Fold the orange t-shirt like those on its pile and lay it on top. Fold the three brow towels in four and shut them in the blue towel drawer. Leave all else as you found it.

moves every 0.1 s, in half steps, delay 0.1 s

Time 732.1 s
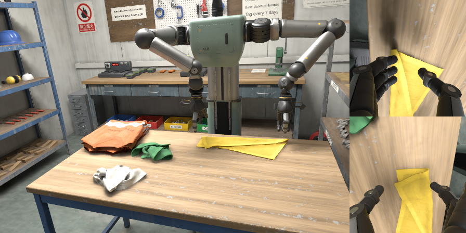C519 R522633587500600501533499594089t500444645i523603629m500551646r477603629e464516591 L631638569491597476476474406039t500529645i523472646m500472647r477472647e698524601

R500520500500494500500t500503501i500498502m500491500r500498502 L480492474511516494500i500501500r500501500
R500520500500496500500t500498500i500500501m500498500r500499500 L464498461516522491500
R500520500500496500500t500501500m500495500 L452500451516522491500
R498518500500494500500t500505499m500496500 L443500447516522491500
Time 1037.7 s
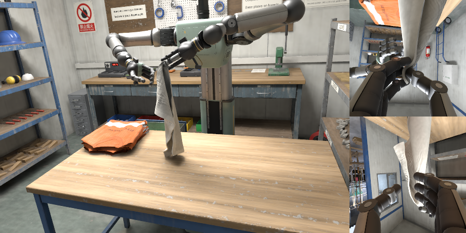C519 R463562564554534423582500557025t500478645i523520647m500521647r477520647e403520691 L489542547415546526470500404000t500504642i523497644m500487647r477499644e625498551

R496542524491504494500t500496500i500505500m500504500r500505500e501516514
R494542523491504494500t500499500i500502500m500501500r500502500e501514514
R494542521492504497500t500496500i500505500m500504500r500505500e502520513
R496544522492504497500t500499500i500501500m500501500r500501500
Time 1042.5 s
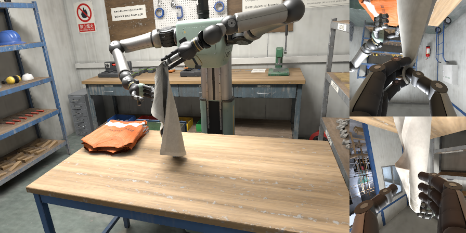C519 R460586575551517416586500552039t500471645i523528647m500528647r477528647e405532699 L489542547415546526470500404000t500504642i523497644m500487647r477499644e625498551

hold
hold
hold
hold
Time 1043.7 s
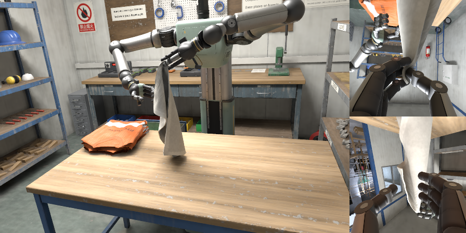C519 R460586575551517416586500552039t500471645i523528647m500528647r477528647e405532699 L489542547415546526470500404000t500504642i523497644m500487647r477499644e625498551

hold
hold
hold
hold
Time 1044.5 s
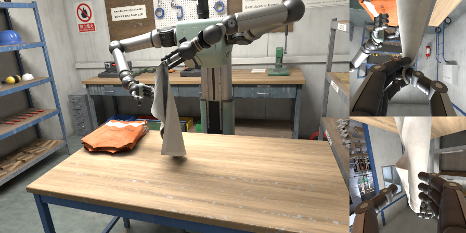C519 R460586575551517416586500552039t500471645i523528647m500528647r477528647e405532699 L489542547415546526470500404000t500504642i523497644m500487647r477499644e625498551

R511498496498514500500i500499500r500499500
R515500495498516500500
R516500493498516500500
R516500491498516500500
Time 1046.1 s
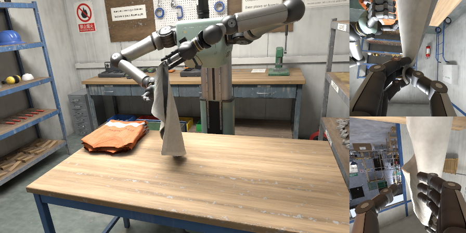C519 R470588566508514401600500508037t500472645i523526647m500526647r477526647e408549681 L489542547415546526470500404000t500504642i523497644m500487647r477499644e625498551

hold
hold
hold
hold
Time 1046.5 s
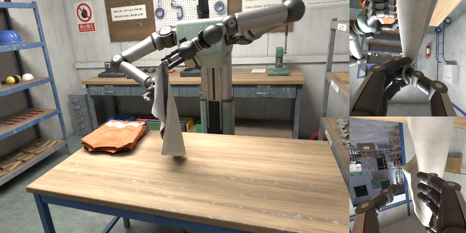C519 R470588566505514401600500505036t500472645i523526647m500526647r477526647e410552679 L490542547415546526470500405000t500504642i523497644m500487647r477499644e625498551

hold
R501498504
hold
hold
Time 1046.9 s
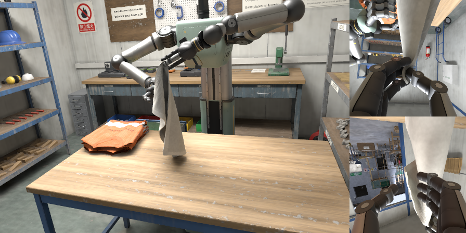C519 R470588566505514401600500505036t500472645i523526647m500526647r477526647e410552679 L490542547415546526470500404000t500504642i523497644m500487647r477499644e625498551

hold
hold
hold
hold
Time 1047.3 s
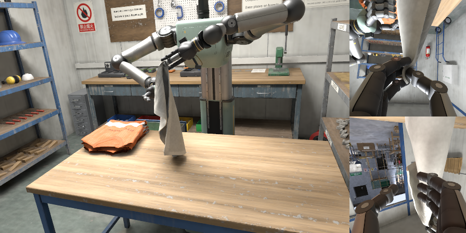C519 R470588566505514401600500505036t500472645i523526647m500526647r477526647e410552679 L490542547415546526470500404000t500504642i523497644m500487647r477499644e625498551

hold
hold
hold
hold
hold
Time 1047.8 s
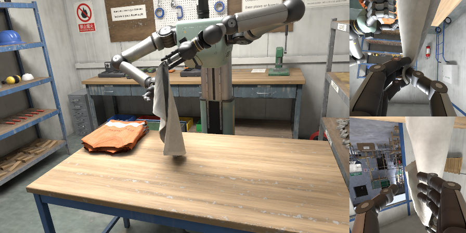C519 R470588566505514401600500505036t500472645i523526647m500526647r477526647e410552679 L490542547415546526470500404000t500504642i523497644m500487647r477499644e625498551

hold
hold
hold
hold
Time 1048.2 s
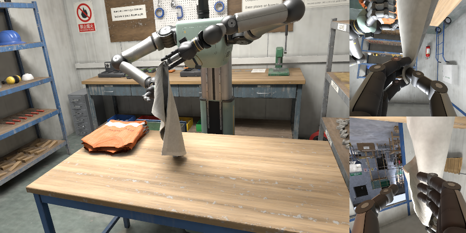C519 R470588566505514401600500505036t500472645i523526647m500526647r477526647e410552679 L490542547415546526470500404000t500504642i523497644m500487647r477499644e625498551

hold
hold
hold
hold
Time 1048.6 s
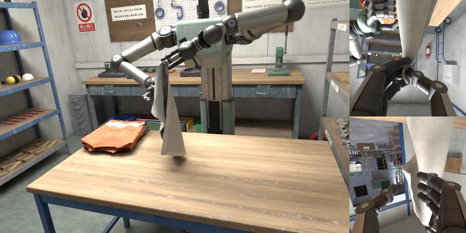C519 R470588566505514401600500505036t500472645i523526647m500526647r477526647e410552679 L490542547415546526470500404000t500504642i523497644m500487647r477499644e625498551

hold
hold
hold
hold
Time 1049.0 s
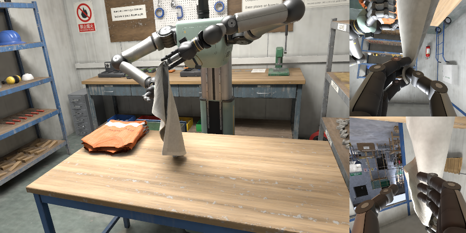C519 R470588566505514401600500505036t500472645i523526647m500526647r477526647e410552679 L490542547415546526470500404000t500504642i523497644m500487647r477499644e625498551

hold
hold
hold
hold
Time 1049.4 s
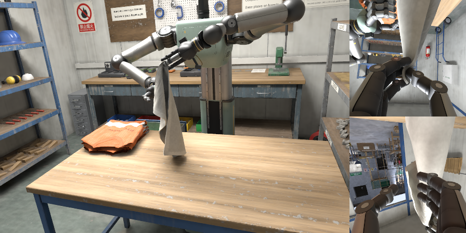C519 R470588566505514401600500505036t500472645i523526647m500526647r477526647e410552679 L490542547415546526470500404000t500504642i523497644m500487647r477499644e625498551

hold
hold
hold
hold
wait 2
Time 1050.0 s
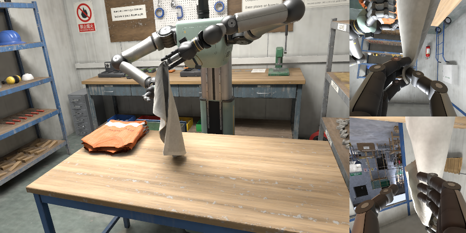C519 R470588566505514401600500505036t500472645i523526647m500526647r477526647e410552679 L490542547415546526470500404000t500504642i523497644m500487647r477499644e625498551

hold
hold
hold
hold
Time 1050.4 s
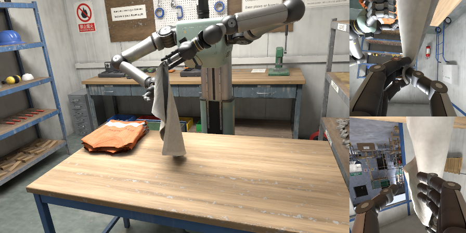C519 R470588566505514401600500505036t500472645i523526647m500526647r477526647e410552679 L490542547415546526470500404000t500504642i523497644m500487647r477499644e625498551

hold
hold
hold
hold
hold
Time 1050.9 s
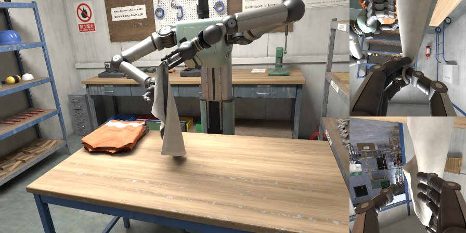C519 R470588566505514401600500505036t500472645i523526647m500526647r477526647e410552679 L490542547415546526470500404000t500504642i523497644m500487647r477499644e625498551

hold
hold
hold
hold
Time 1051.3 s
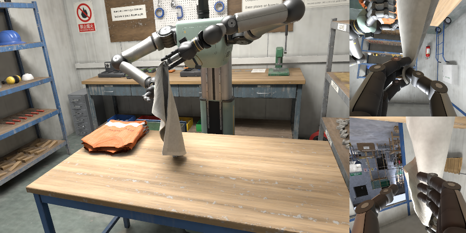C519 R470588566505514401600500505036t500472645i523526647m500526647r477526647e410552679 L490542547415546526470500404000t500504642i523497644m500487647r477499644e625498551

hold
hold
hold
hold
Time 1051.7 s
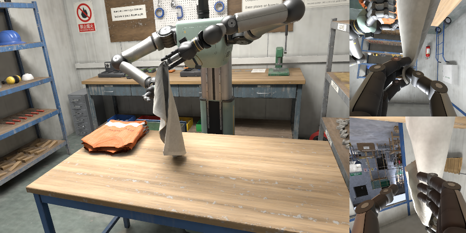C519 R470588566505514401600500505036t500472645i523526647m500526647r477526647e410552679 L490542547415546526470500404000t500504642i523497644m500487647r477499644e625498551

hold
hold
hold
hold
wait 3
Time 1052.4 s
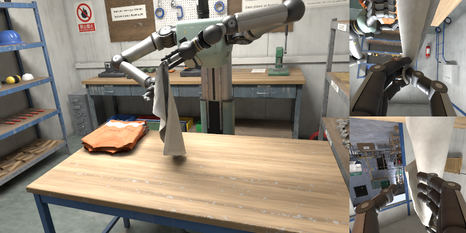C519 R470588566505514401600500505036t500472645i523526647m500526647r477526647e410552679 L490542547415546526470500404000t500504642i523497644m500487647r477499644e625498551

hold
hold
hold
hold
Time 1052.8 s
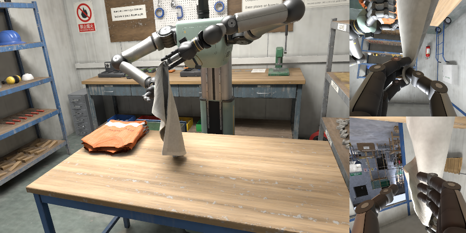C519 R470588566505514401600500505036t500472645i523526647m500526647r477526647e410552679 L490542547415546526470500404000t500504642i523497644m500487647r477499644e625498551

hold
hold
hold
hold
hold
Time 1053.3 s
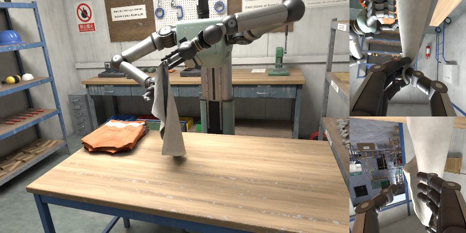C519 R470588566505514401600500505036t500472645i523526647m500526647r477526647e410552679 L490542547415546526470500404000t500504642i523497644m500487647r477499644e625498551

hold
hold
hold
hold
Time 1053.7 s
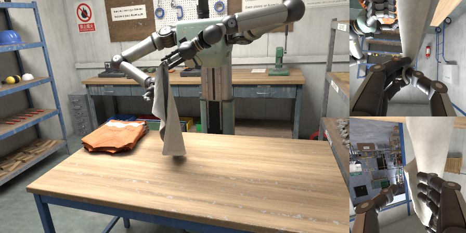C519 R470588566505514401600500505036t500472645i523526647m500526647r477526647e410552679 L490542547415546526470500404000t500504642i523497644m500487647r477499644e625498551

hold
hold
hold
hold
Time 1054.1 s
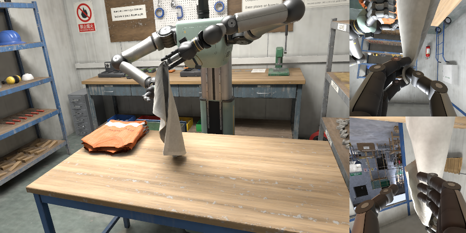C519 R470588566505514401600500505036t500472645i523526647m500526647r477526647e410552679 L490542547415546526470500404000t500504642i523497644m500487647r477499644e625498551

hold
hold
hold
hold
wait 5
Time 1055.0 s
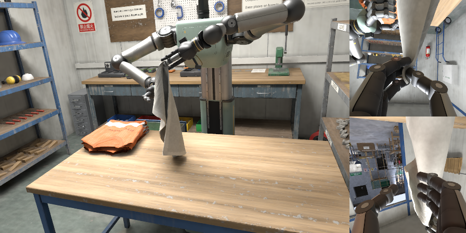C519 R470588566505514401600500505036t500472645i523526647m500526647r477526647e410552679 L490542547415546526470500404000t500504642i523497644m500487647r477499644e625498551

hold
hold
hold
hold
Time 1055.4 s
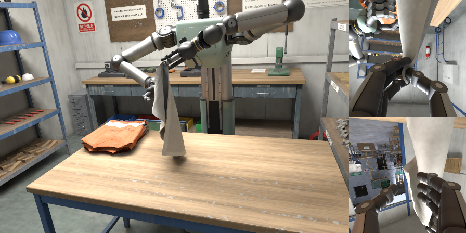C519 R470588566505514401600500505036t500472645i523526647m500526647r477526647e410552679 L490542547415546526470500404000t500504642i523497644m500487647r477499644e625498551

hold
hold
hold
hold
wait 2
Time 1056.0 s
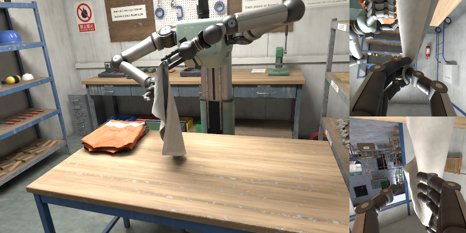C519 R470588566505514401600500505036t500472645i523526647m500526647r477526647e410552679 L490542547415546526470500404000t500504642i523497644m500487647r477499644e625498551

hold
hold
hold
hold
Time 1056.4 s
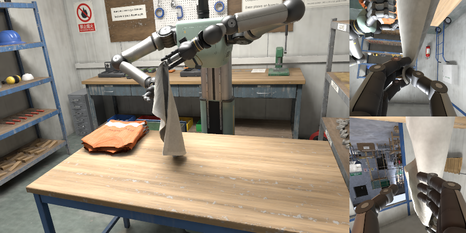C519 R470588566505514401600500505036t500472645i523526647m500526647r477526647e410552679 L490542547415546526470500404000t500504642i523497644m500487647r477499644e625498551

hold
hold
hold
hold
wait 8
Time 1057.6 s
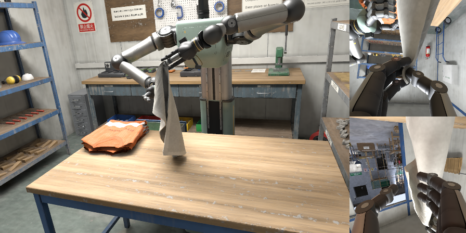C519 R470588566505514401600500505036t500472645i523526647m500526647r477526647e410552679 L490542547415546526470500404000t500504642i523497644m500487647r477499644e625498551

hold
hold
hold
hold
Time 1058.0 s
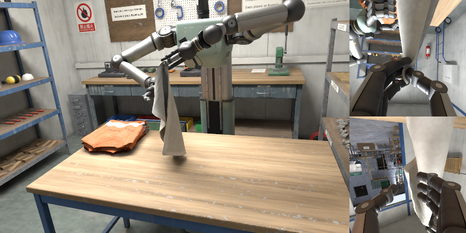C519 R470588566505514401600500505036t500472645i523526647m500526647r477526647e410552679 L490542547415546526470500404000t500504642i523497644m500487647r477499644e625498551

hold
hold
hold
hold
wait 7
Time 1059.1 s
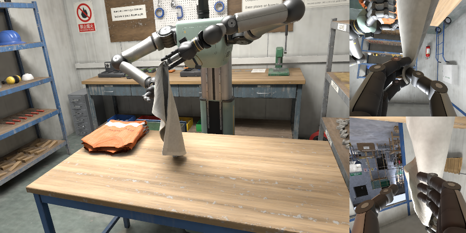C519 R470588566505514401600500505036t500472645i523526647m500526647r477526647e410552679 L490542547415546526470500404000t500504642i523497644m500487647r477499644e625498551

hold
hold
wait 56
R501500494
R499498484
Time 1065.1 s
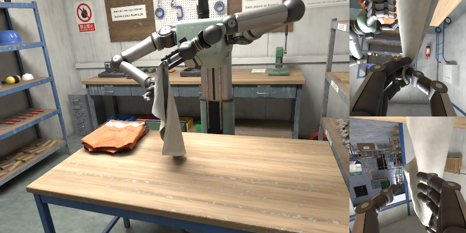C519 R470588566505514401600500505036t500472645i523526647m500526647r477526647e410552679 L490542547415546526470500404000t500504642i523497644m500487647r477499644e625498551

R498498475
R499498469t500501500
R498498465i500499500m500499500r500499500e502494466
R499498463
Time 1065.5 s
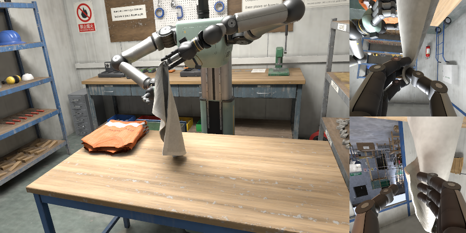C519 R470588560505514401600500505036t500473645i523526647m500526647r477526647e410552676 L489542547415546526470500404000t500504642i523497644m500487647r477499644e625498551

R499498463
R499498463t500501500i500499500m500499500r500499500
R498498465
R497498469t500501500i500499500m500499500r500499500
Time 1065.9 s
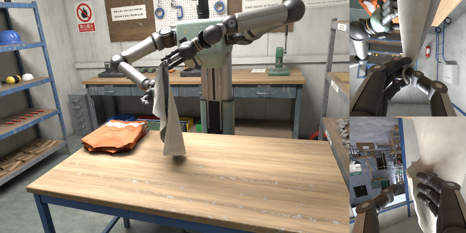C519 R469588551505514401600500505034t500473645i523525647m500525647r477525647e411551669 L490542547415546526470500404000t500504642i523497644m500487647r477499644e625498551

R498498477
R501498486
R499500494
hold
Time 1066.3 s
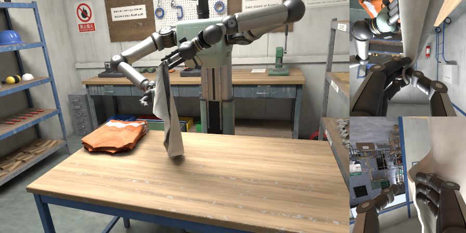C519 R469588546505514401600500505033t500474645i523524647m500524647r477524647e412551666 L490542547415546526470500404000t500504642i523497644m500487647r477499644e625498551

R502498502
hold
hold
hold
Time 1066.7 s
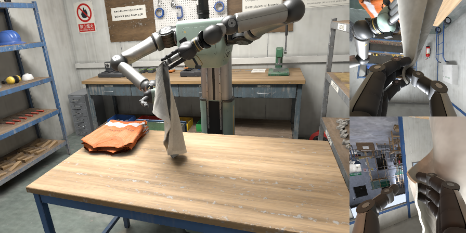C519 R469588546505514401600500505033t500474645i523524647m500524647r477524647e412551665 L490542547415546526470500404000t500504642i523497644m500487647r477499644e625498551

hold
hold
hold
hold
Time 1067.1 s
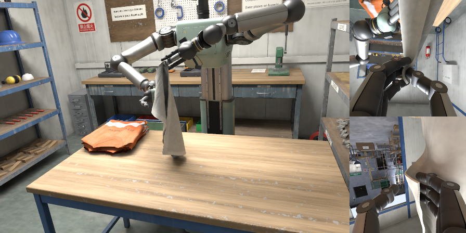C519 R469588546505514401600500505033t500474645i523524647m500524647r477524647e412551665 L490542547415546526470500404000t500504642i523497644m500487647r477499644e625498551

hold
hold
hold
hold
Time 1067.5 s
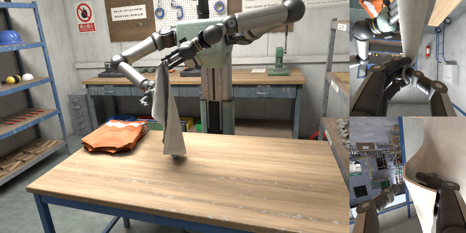C519 R469588546505514401600500505033t500474645i523524647m500524647r477524647e412551665 L490542547415546526470500404000t500504642i523497644m500487647r477499644e625498551

hold
hold
hold
hold
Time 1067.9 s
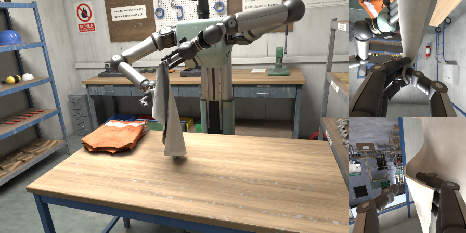C519 R469588546505514401600500505033t500474645i523524647m500524647r477524647e412551665 L490542547415546526470500405000t500504642i523497644m500487647r477499644e625498551

hold
hold
hold
hold
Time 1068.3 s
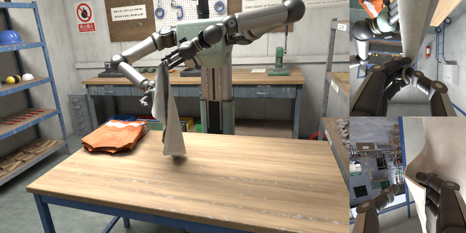C519 R469588546505514401600500505033t500474645i523524647m500524647r477524647e412551665 L490542547415546526470500404000t500504642i523497644m500487647r477499644e625498551

hold
hold
hold
hold
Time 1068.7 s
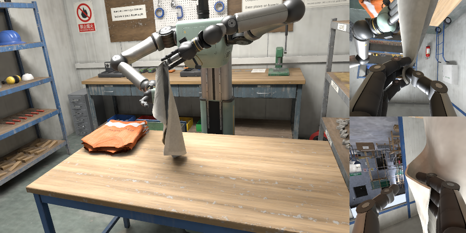C519 R469588546505514401600500505033t500474645i523524647m500524647r477524647e412551665 L490542547415546526470500404000t500504642i523497644m500487647r477499644e625498551

hold
hold
hold
hold
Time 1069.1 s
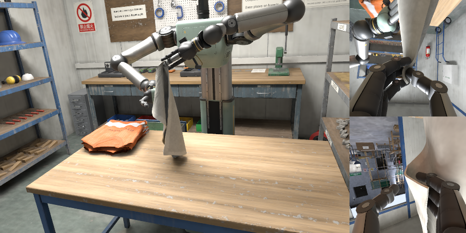C519 R469588546505514401600500505033t500474645i523524647m500524647r477524647e412551665 L490542547415546526470500404000t500504642i523497644m500487647r477499644e625498551

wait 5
R502498502t500503500i500497500m500497500r500497500
R504498503t500504499i500498500m500498500r500498500
Rt500502500i500499500m500499500
R503496505t500504500i500497500m500497500r500496500
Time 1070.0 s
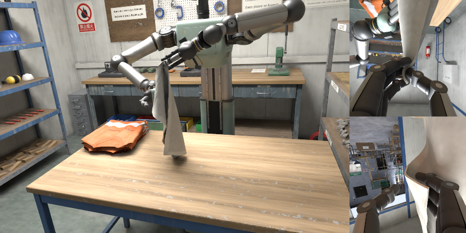C519 R469588546505514401600500505030t500476645i523523647m500523647r477523647e412551665 L490542547415546526470500404000t500504642i523497644m500487647r477499644e625498551

R503496505t500505500i500495500m500495500r500495500
Rt500505500r500495500
R504498503t500505500i500495500m500495500r500495500
Rt500505500i500495500m500495500r500495500
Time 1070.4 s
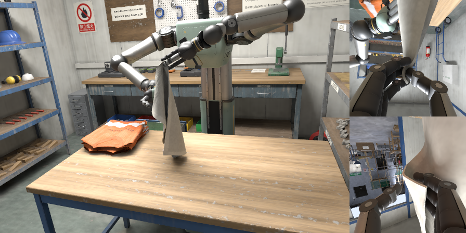C519 R470587546505514401600500505021t500480645i523519647m500519647r477518647e412551665 L490542547415546526470500404000t500504642i523497644m500487647r477499644e625498551

R503498505t500505500i500495500m500495500r500495500
R503498505t500505500i500495500m500495500r500495500
R503498505t500505500i500495500m500495500r500495500
R504496503t500505500i500495500m500495500r500495500
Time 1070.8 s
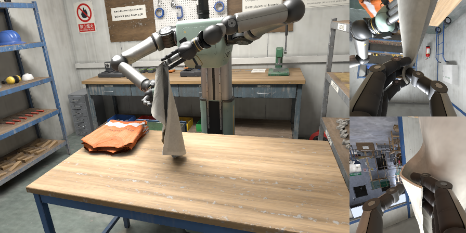C519 R470587546505514401600500505011t500485645i523513647m500514647r477513647e412551665 L490542547415546526470500404000t500504642i523497644m500487647r477499644e625498551

Rt500505500i500495500m500495500r500495500
R502498502t500505500i500495500m500495500r500494500
Rt500505500i500495500m500495500r500494500
Rt500506500i500495500m500494500r500494500
